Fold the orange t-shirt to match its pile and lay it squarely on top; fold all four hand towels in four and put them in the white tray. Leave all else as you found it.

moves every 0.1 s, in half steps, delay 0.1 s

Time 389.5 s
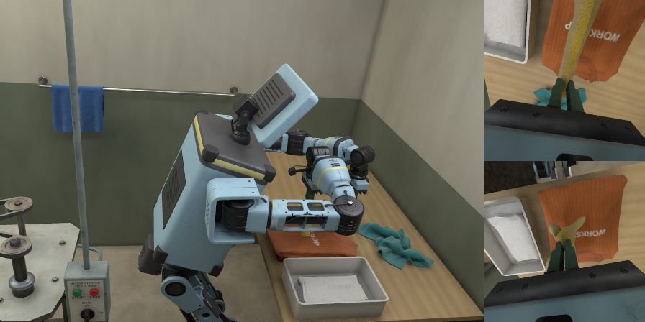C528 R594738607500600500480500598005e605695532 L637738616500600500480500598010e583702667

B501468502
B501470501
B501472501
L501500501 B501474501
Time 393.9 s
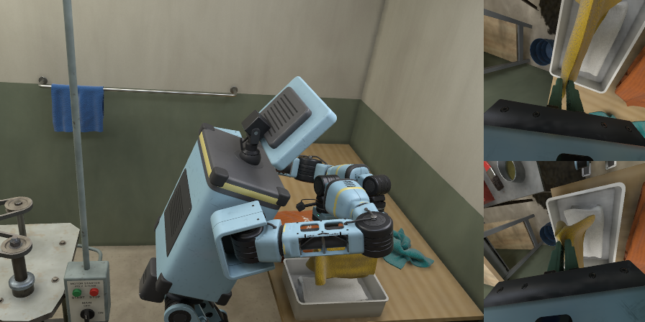C528 R597737544506595468483533593005e608673486 L639737551506595468484533593009e589708624

R512500442480500498500e487468482 L510500440482500496500
R510500440480500498500e488476480 L510502440483500497500
R510502440482500496500e488474480 L510504440483500497495
R512504442482500496500e486470486 L510500440482500496500
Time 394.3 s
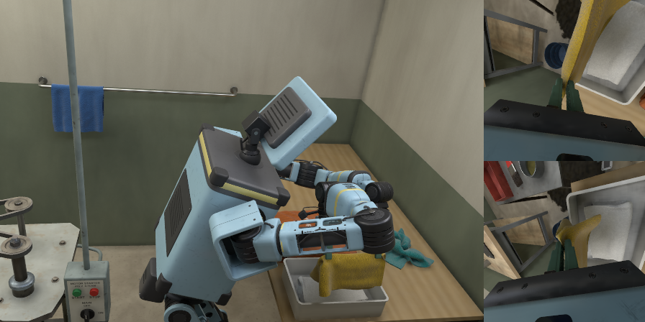C528 R599738531508589455484545588005e605667481 L642738538507590456484545588009e589710616

R512506445483500497500e490484482 L509506445482500496500
R510506449483500497500e494494486 L509506448482500496500
R508510452483500497500e493486493 L508510452482500496500
R509510456484500496500e491480497 L508508455484500496500
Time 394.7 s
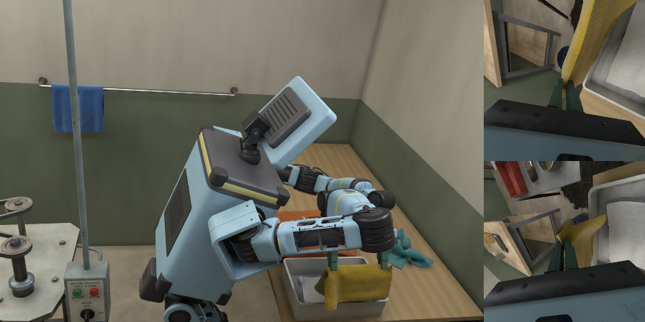C528 R601739519510583444485556581005e603664478 L644739526509583445486556582009e587713610

R506520459489500497500e496494493 L508522460487498499500
R506524462491500497500 L508522460489500497500
R505532469493500499500 L508530469491500497500
R504536482493500499500 L504536482493500499500
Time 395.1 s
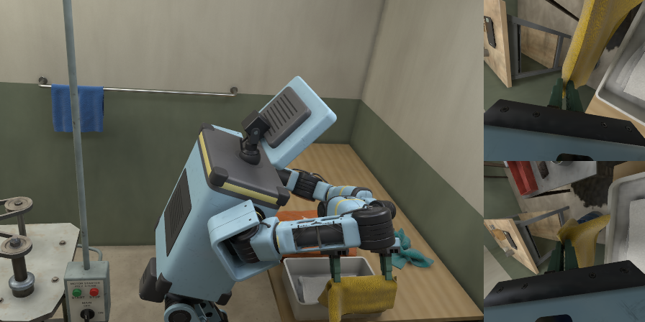C528 R603744510511578438486563577005e603665477 L645744518511578438487563576009e586716604

R500538503493500499500 L500538500493500499500
R496540518490500499500 L496538516490500499500
R495536528490500499500 L496536530490500499500
R495530534493500499500 L494532535490500499500
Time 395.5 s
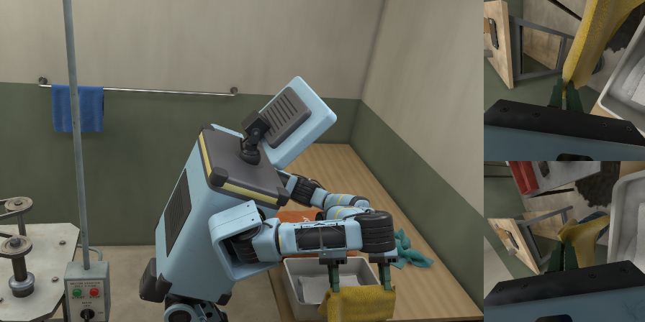C528 R603752511512573433487568572005e607671485 L645752519511574434487567573009e584724609

R492522537496500499500 L492524537493500499500
R492518540496500499500 L492516540496500499500
R491512544 L492512543497500500500
R491510547497500500500 L492512545496500501500e494518550
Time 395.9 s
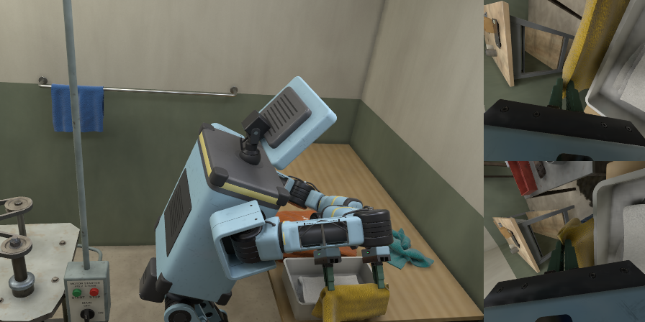C528 R601757519512571430488571570005e609675497 L644757527513571431488570570009e582731619

R491510547497500500500 L492512548
R492512545496500499500 L492510548496500499500
R492514545e498510551 L491512544
R492516543 L492516543
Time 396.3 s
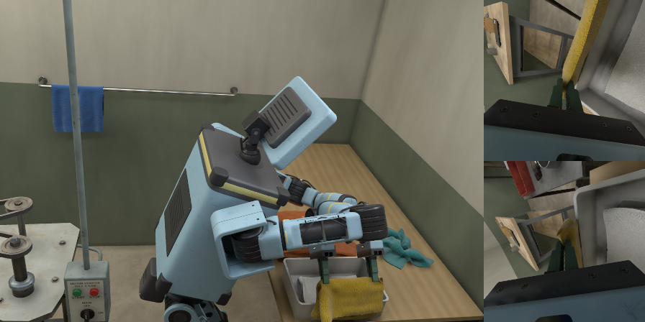C528 R600759530513569429488572568005e609679508 L642759537513569429488572568009e580735629

R492516540 L494516541
R492518540 L492520540
R492520540 L494520538
R492520537503498500500 L494520538501500501500
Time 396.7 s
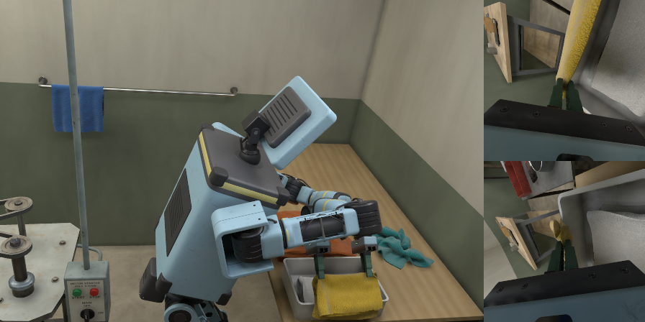C528 R598763539513569429488572568005e609683517 L640763546513569429488572568009e577739637

R494520535 L495520537
R494520533503500500500 L495520531504500501500
R495520528504500501500 L493520527
R496516524 L496516524
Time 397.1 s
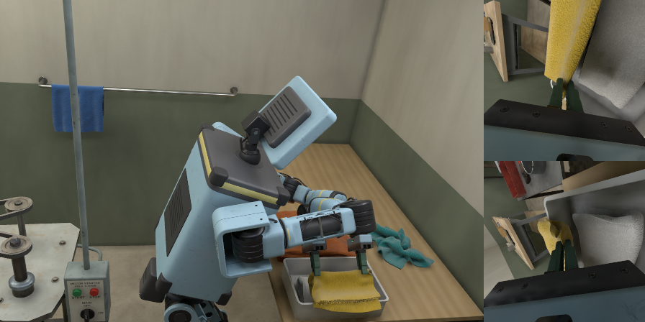C528 R596768546513570430488571569005e608687523 L639767553512571431487571570009e575741642

R496512518 L497512517501500501500
R496510513 L499508513
L499506507
hold
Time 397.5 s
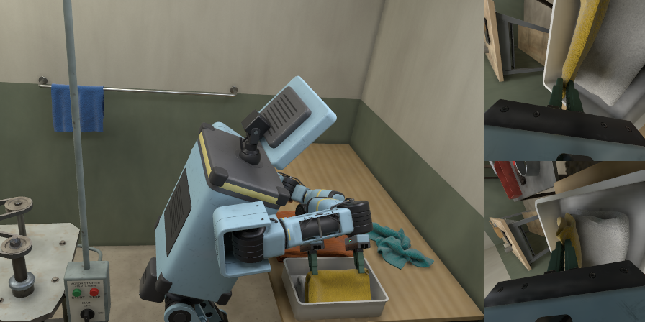C528 R596770550513571431487570570005e607689525 L638770557512572431487570570009e574742644

R500500500
hold
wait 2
R499504507503500500500 L500504508503500500500
R497510517507500501500 L497510517506500500500
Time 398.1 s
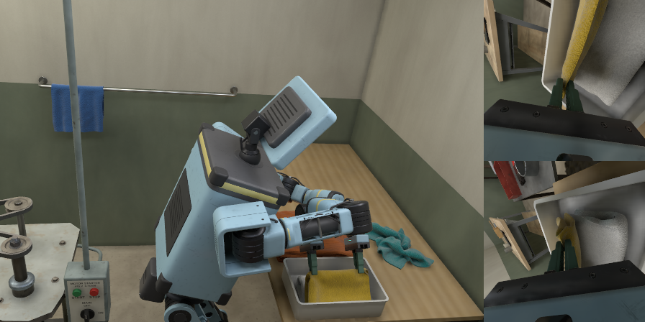C528 R596771550513572432487569571005e607690526 L638771558512572432487569571008e574741644

R495514526509500503500 L496514524507500501500
R495516528509500503500 L495518528510500501500
R495520528511500503500 L496520530513500501500
R493520527514500503500 L496520527514500503500
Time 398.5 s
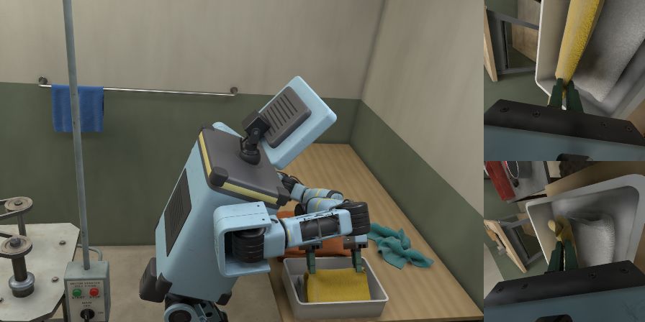C528 R595774555512576436486565575005e607692527 L637774563512576436487565575008e573741647

R495518523514500503500e500504500 L496520521514500503500
R496518518514500503500e501502496 L498518520514500503500
R496516516514500503500e504504490 L497516517514500503500
R496514513514500503500e505504486 L497516514514500503500
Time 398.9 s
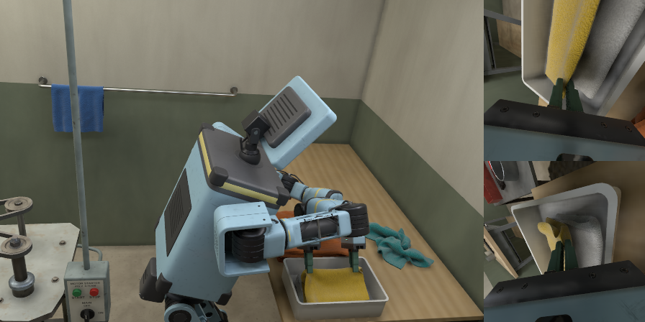C528 R594778560511582444485557581005e607694527 L636777567510582444486557581008e573740647

R497514511514500503500e507504484 L499516510514500503500
R497516509516500504500e507504481 L500514508514500503500
R499518504516500504500 L500516506514500503500
R500516503514500503500 L500514503514500503500
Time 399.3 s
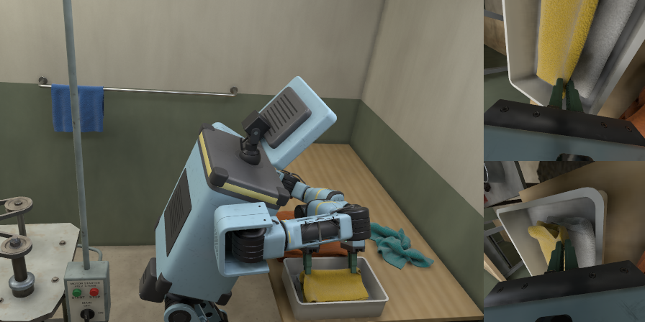C528 R594781562509588453484548586005e608694523 L636781570508588453485548586008e575738646

R499518501511502503500 L499520501514500503500
R499516501511500503500 L501516501513500501500
R499512501509500503500 L500512500510500501500
R499508499507500501500 L500510500
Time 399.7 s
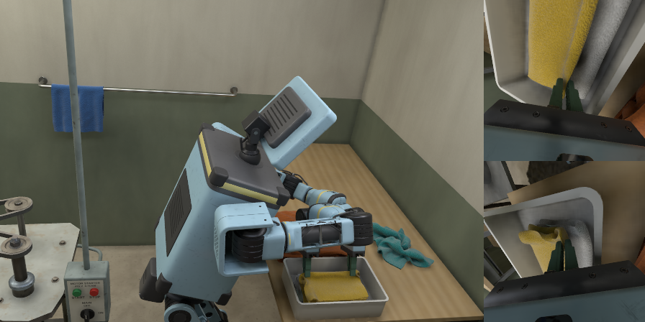C528 R594784562508592461484540590005e609696520 L636784570506592461484540590008e577737643

R500506500 L501506501503500500500
hold
hold
R499500499 L501500499
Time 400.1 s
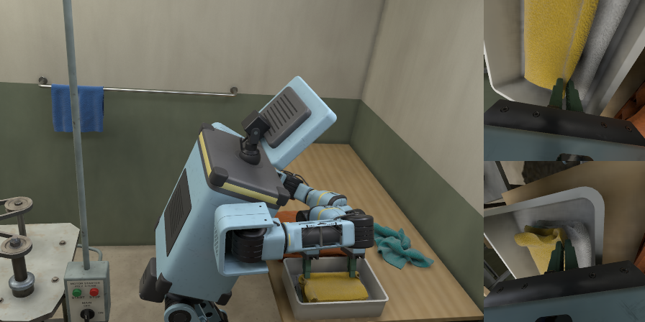C528 R594785562508592463484538591005e609697519 L636785570506593463484538591008e577737642

R499500499501500501511 L501500499500500500510
L501498499500500500508
R500498500
hold
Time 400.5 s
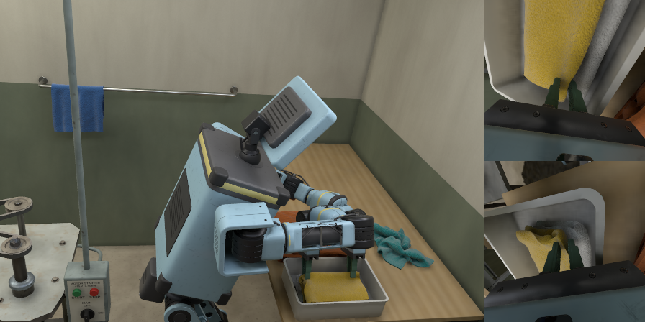C528 R594785562507593463483537591016e610697518 L636785570506592462484538591016e577737642

R500498500500500500510 L499500501501500499510
L499498501
R501496501 L500496503
R500490503 L500490503
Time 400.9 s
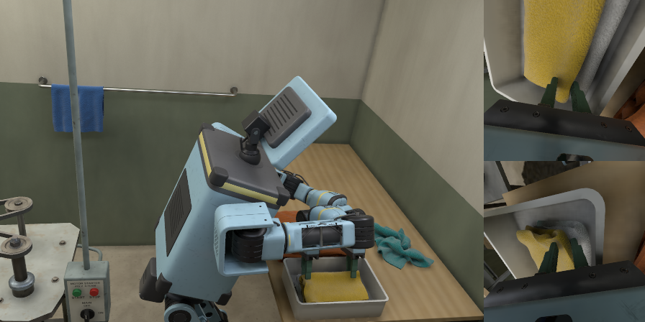C528 R594785562507593463483537591026e610696518 L636785570507593463484538591026e577737643

R500482506 L499482504e504486510
R499472510 L497474509
R497464514500500500504 L497466514501500501504
R496458516504500501500 L496458516506500503500
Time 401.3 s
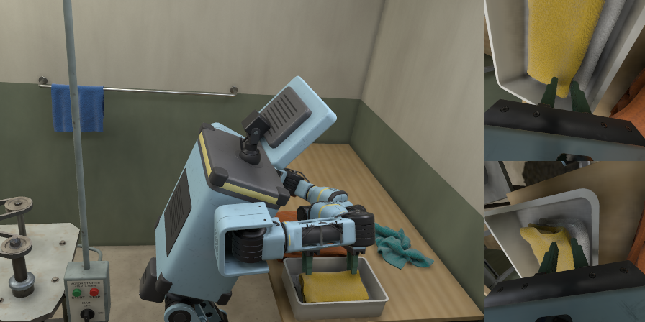C528 R593779564507593463483537591026e609693519 L636779572507593463484537591026e578734645

R497450514511500503508 L497450517511500503508
R499440507517500503500 L499438510517500503500
R500430500520500502506e505456449 L499428501521500504506
R503430491523500505500e504452429 L501428490526500505500
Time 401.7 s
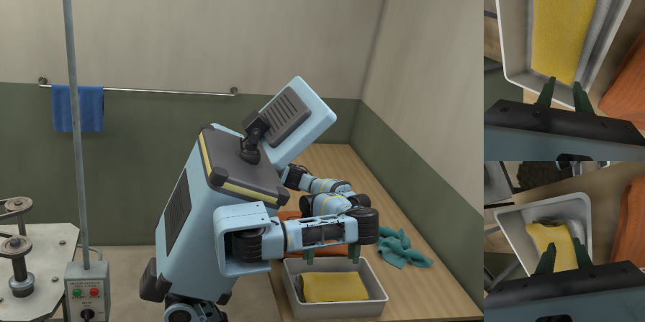C528 R593764566505597477483524595040e610686511 L635764574504597476483524596040e582725644

R503434483527500507504 L503436483528500505504
R504444479528500505500 L504446479528500505500
R504454479526502505500 L505456480527500504500
R501474487516500504500 L504474487
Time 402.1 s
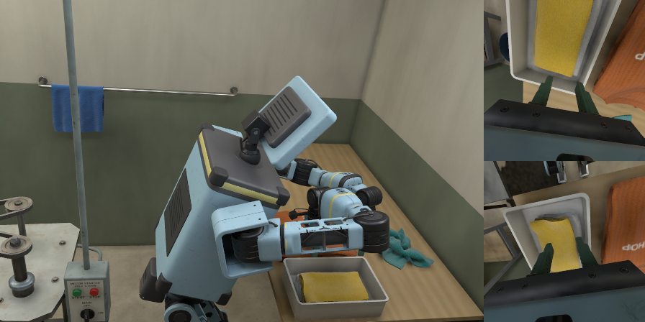C528 R594753562502600494482506598044e610680493 L636753570501600494483506598044e588713631

L501490496506500500500
R500500503
hold
R501500499
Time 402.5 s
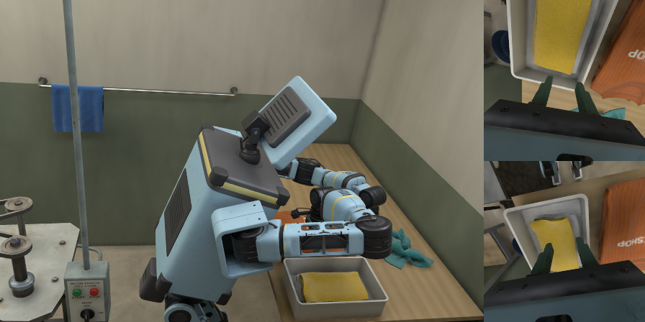C528 R594752562501600497482503598044e610680491 L636752570501600496483504598044e588712629

R506500494500496500500 L500500506500506500500
R510498493500490500500 L499498516500512500500
R513498490501482499500 L502498524500516497500
R517496486501478499500 L501496528500522497500
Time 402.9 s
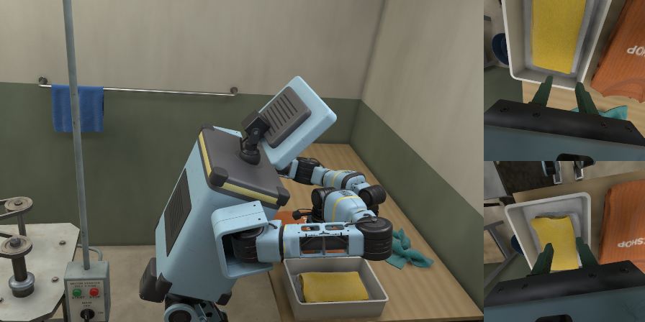C528 R595752560502600497475503597044e610680488 L636752572501600496490504599044e588712632

R521496481501474499500 L499496533500528497500
R522494480504470499500 L499494535501530496500
R522494480504466499500 L499494538501532496500
R524492481503466497503 L498492537501532496503e495490537
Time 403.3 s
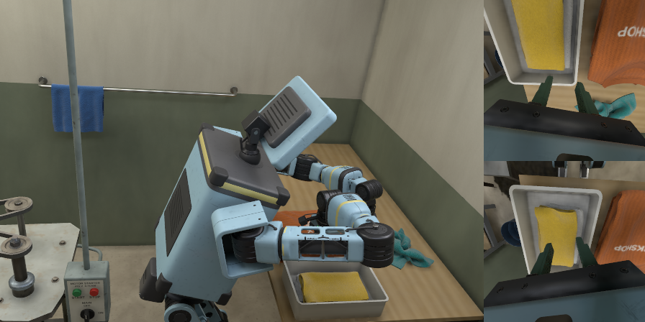C528 R600751556503600500454501589044e609681481 L636751580504600496513503599044e587712639

R524492484503468497500 L498492534501532496500e494488535
R524490487503468497500 L498492534501534496500
R524490490503466497500 L496490530500534497500
R522492491501466499500e494496480 L496492527500532497500
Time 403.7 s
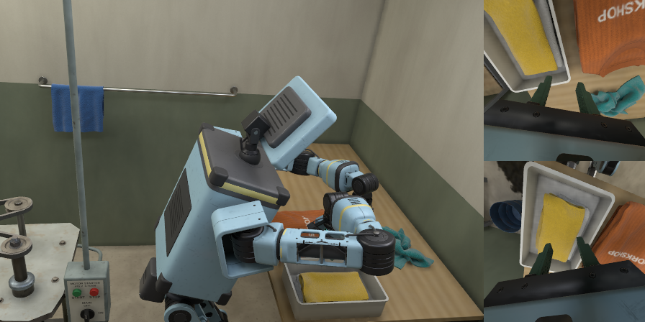C528 R605749553505600504433501574047e607681475 L635749587506600495537502593047e585710647

R523492494503466500500 L498490526501532496500
R523490497503468497500 L496490524503532494500
R523490500500470492500 L495490523507530493500
R524488501497472486500 L493490521510530490500
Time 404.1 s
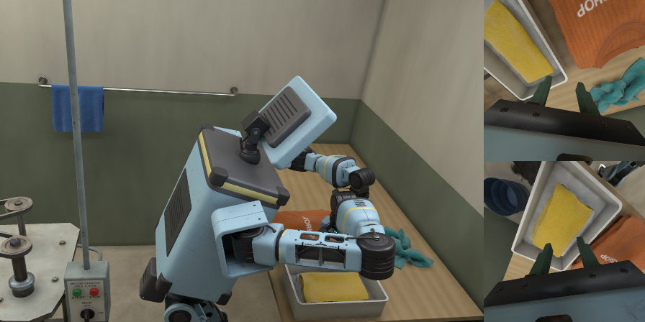C528 R610747552507600506417502556047e606681472 L635747592509600496558498581047e583709652

R527488501494472483500 L490488521512528487500
R528486502493472482500 L486488520514526486500
R528486502493472482500 L481486517514526486500
R528486502493474482503 L476486516512528487503
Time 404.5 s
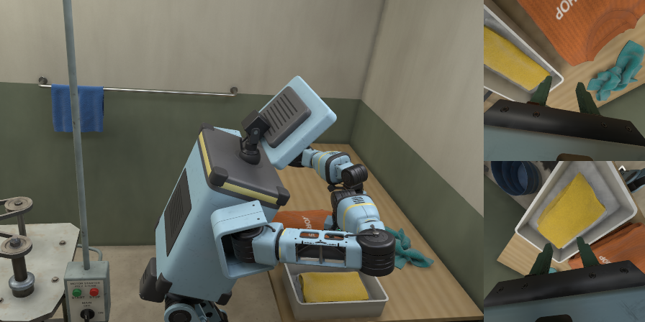C528 R616744552519598504408516537047e606678474 L632744596519598503573484567047e581706658

R530484504493474482500 L475486515512528487500
R530484504493472482500e496478507 L473486513514526486500
R528484502493472482500e496482504 L473484510512526484500
R527482504494474480500e496484501 L473482510512528484500
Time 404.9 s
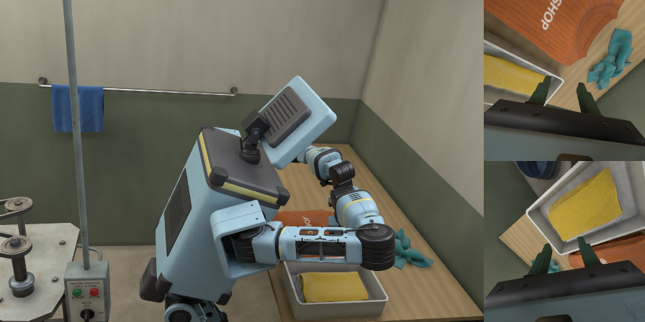C528 R623740553531595503406530516050e606675475 L626740599531595507582470549050e578704663

R524484504494474480500e497492500 L475484509514528486500
R523482505493472482500e497492500 L479482507514526486500
R521482504493472482500e496490496 L485482505512526487500
R518482504494474480500e494488494 L489484503512526487500
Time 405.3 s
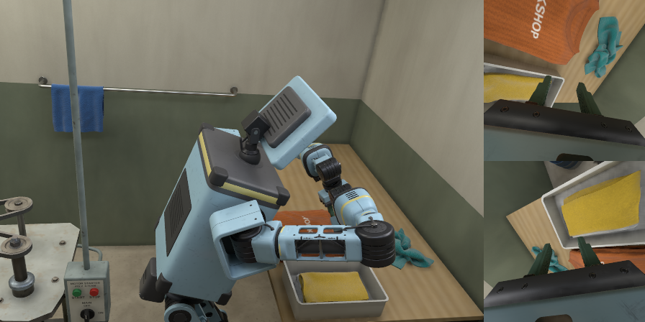C528 R628736554543590506410544495050e605673475 L622737601543590509586456528050e576701668

R517480503497480477500e494490494 L497480503512520481500
R516482504500488475500e496488496 L503480503509514476500
R516480504504494470500 L506480503508506472500
R514478505506498467500 L506480503506502467500e497490506
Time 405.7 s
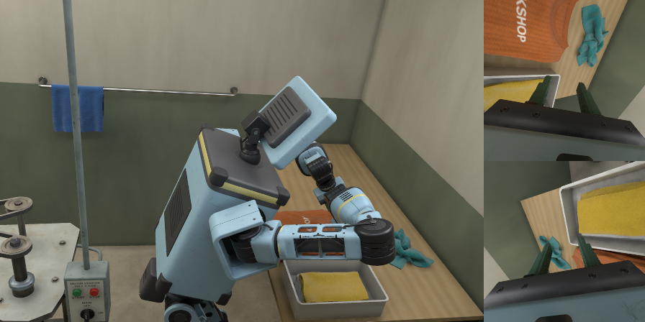C528 R631732554559580510421560486050e604670474 L622732601558580510579441514050e575699670

R514474505508500466500 L507476501506500465500
R511476505506500465500 L507478501505500466500
R511476505506500465500 L509476503505500466500
R511476505508500466500 L509476503505500466500
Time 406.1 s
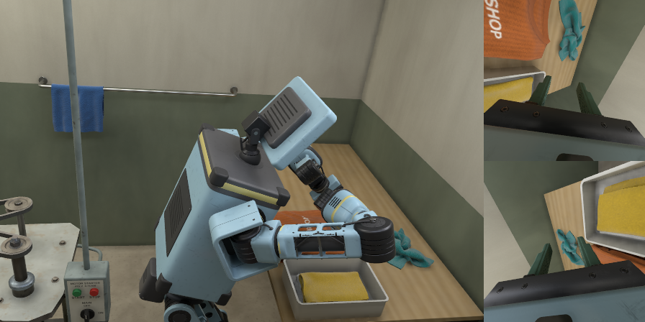C528 R634727555578562514439579489050e604670475 L623727602577562514561422511050e574698671

R510476507508500466500 L510474501505500466500
R509474506506500467500 L510474501505500466500
R507474507506500467500e505498521 L510474501505500466500
R504474507506500467500e505498524 L511476503506500467500
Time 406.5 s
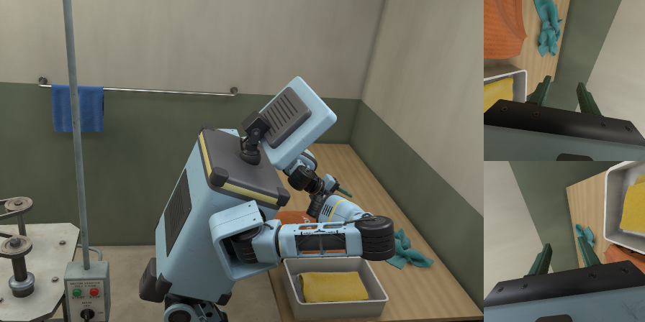C528 R636721556590540516461592493050e605671479 L626721602590540516539408508050e575698670

R503476506507500470500e505502524 L511478503507500470500
R503480506505500474500 L511480503505500474500
R501486504504500482500 L510484501502500480500
R500490503503500486500 L507490501503500486500
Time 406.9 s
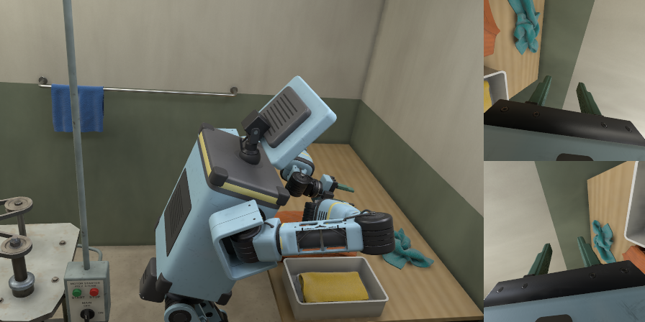C528 R636717558596521517479598496050e607671483 L628717603596521517521402504050e575698670

hold
R500498500500500497500 L500498500500500497500
hold
L500500500
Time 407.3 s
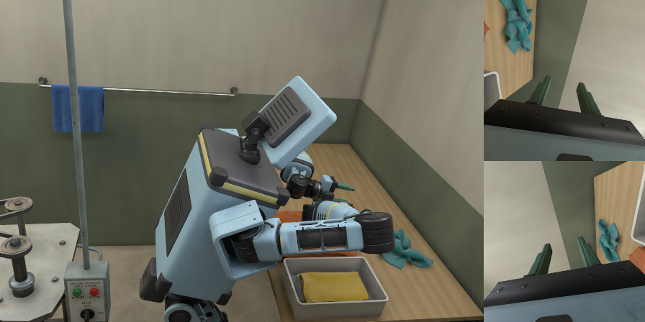C528 R636716558597517518483598497050e607671484 L628716603597517517517402503050e575698670

hold
B500501501
B500504502
B500507503
B500510505
B501513506
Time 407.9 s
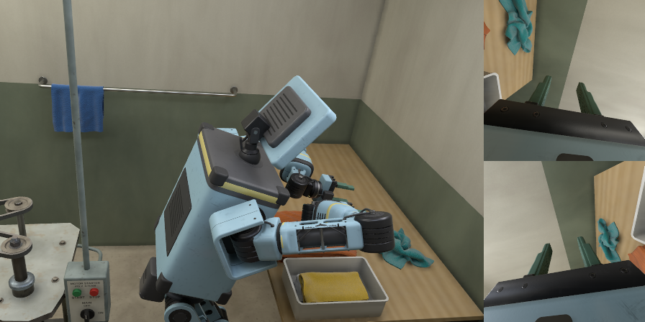C528 R636716561597517518483598496050e607671488 L628716606597517518517402503050e573698673

B501516507
B501519509
B500521510
B500524511
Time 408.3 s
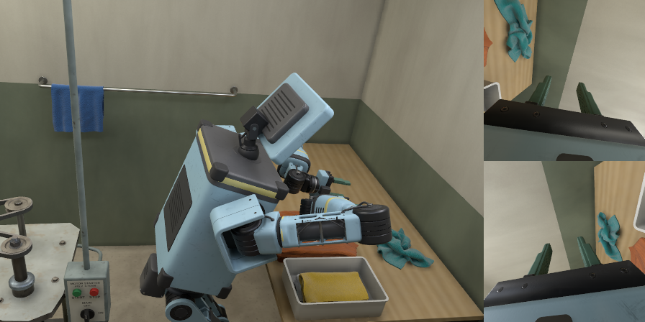C528 R635716571596517521483598496050e608671498 L626716616596517520517402504050e569698682

B501526512
B501528514
B501530515
B501532515
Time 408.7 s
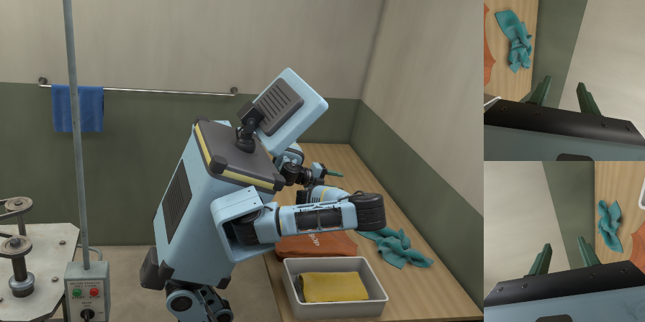C528 R633716587595517524483598495050e608671514 L621716632596517524517402505050e562698697

B501534516
B501535517
B501536517
B501538518
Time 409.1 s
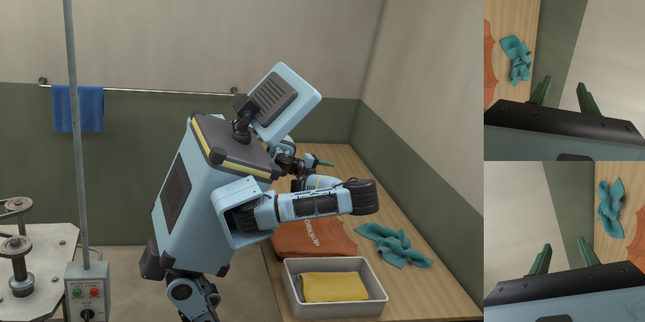C528 R629716608594517529483598495050e608671534 L615716652594517529517402505050e553698714

B500539518
B500539519
B501539519
B501540519
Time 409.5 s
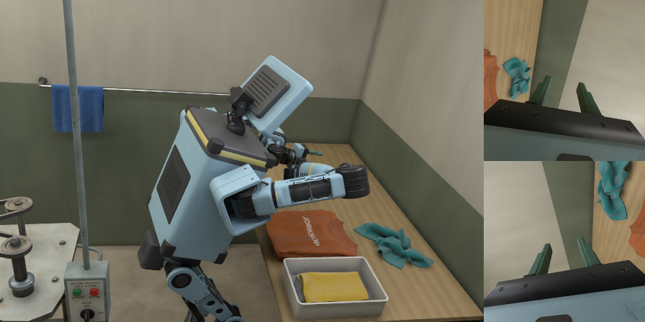C528 R622716632592517534484598494050e606671557 L607716675593517534516402506050e541698733

B501540519
B501540519
B501539518
B501538518
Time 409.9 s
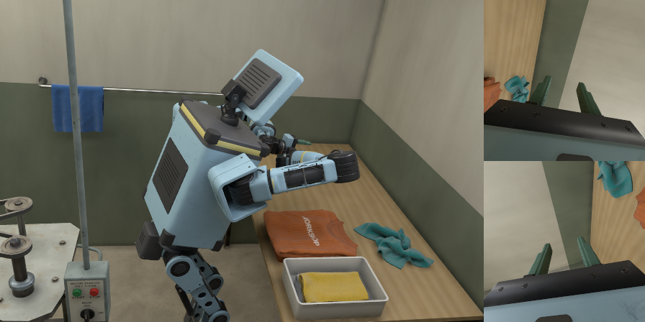C528 R615716655590517539484598493050e603671579 L597716697590517539516402507050e528698752

B501538518
B501537518
B501535517
B501533516
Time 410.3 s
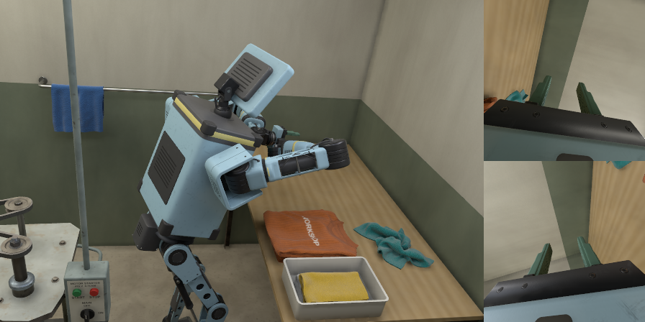C528 R607716677588517544485598492050e599671600 L587716718588517544515402508050e515698769

B501532515
B501530514
B500528513
B500526512
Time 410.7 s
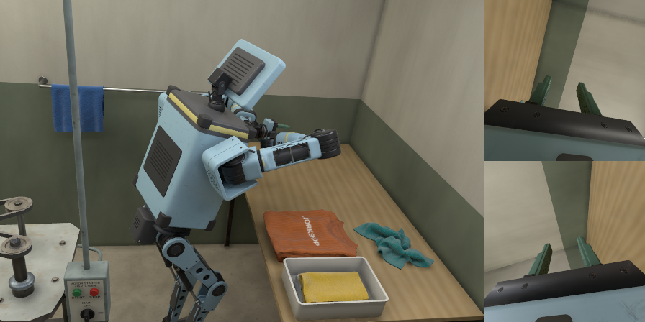C528 R600716695586517548485598491050e595671617 L577716735586517548515402509050e504698782

B501524511
B501521510
B501519509
B500516508
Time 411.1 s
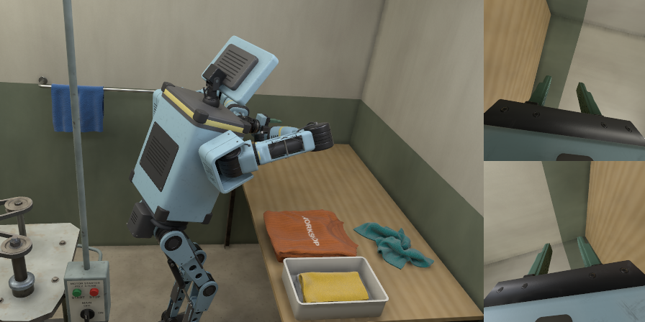C528 R594716708584517551485598491050e592671629 L570716747585517550515402509050e496698791

B500513506
B500510505
B501507504
B501504502
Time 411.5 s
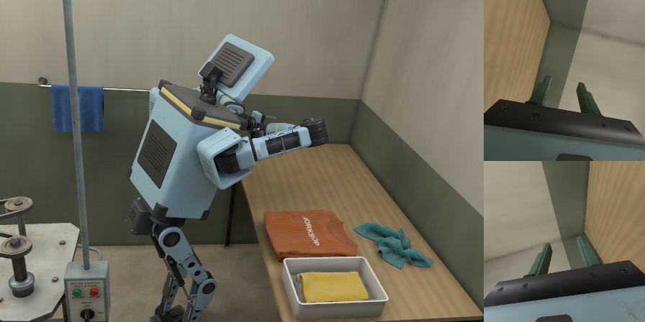C528 R590716714583517552486598490050e590671635 L566716753584517552514402510050e491698796

B500502501
B499502505
B499505513
B498508522
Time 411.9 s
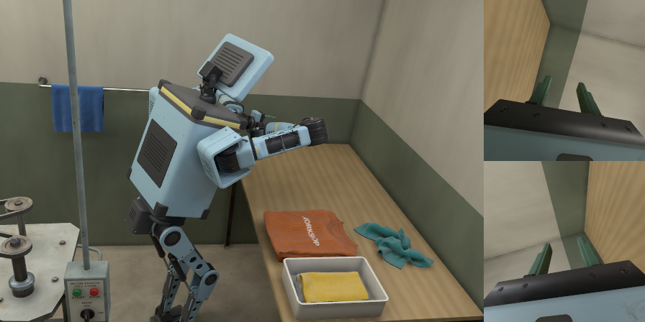C528 R589716717583517553486598490050e590671638 L564716755583517553515402510050e488698797

B498512531
B497515539
B496517546
B495520552
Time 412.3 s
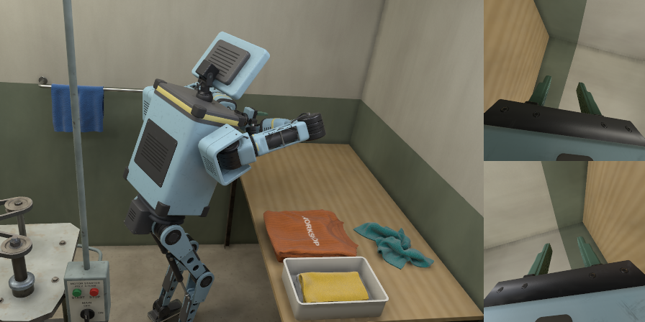C528 R580716732577517561487598489050e588671656 L551716768577517561513402511050e469698802

B495522558
B494524564
B494526570
B493528574
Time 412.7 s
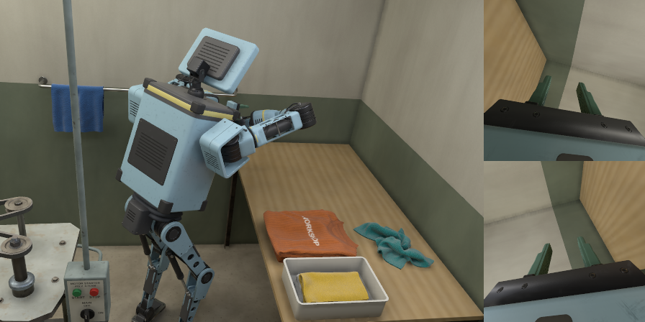C528 R558716758565517574489598487050e580671686 L524716788565517574511402513050e435698807

B493529577
B492529580
B492530582
B492531583
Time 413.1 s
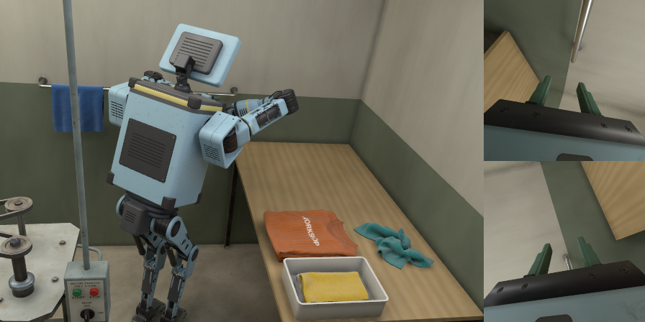C528 R524716785545517587492598484050e562671721 L484716806546517587508402516050e393698804

B492531583
B492530582
B492530580
B493529578
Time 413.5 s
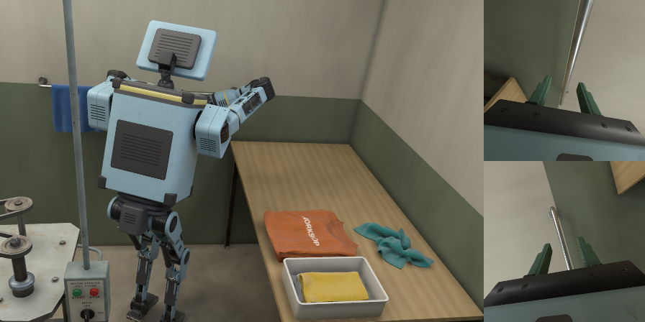C528 R483716804522517596496598483050e535671751 L438716815523517596504402517050e351698789

B493528574
B493526570
B494524565
B495522560
